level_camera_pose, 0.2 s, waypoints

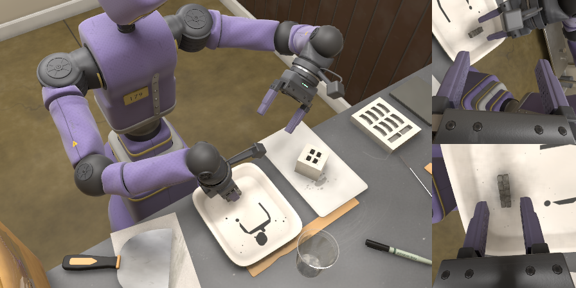R 25 782 441, 29 94 18, 53 0 -85, 32. L 120 631 519, -53 57 -63, -78 -62 10, 68. Camera 835, 0 81 59, 100 0 0
R506696360529594518553500415032 L530658380447557437422438510068

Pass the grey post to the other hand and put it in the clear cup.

R506703360529594519554500416026
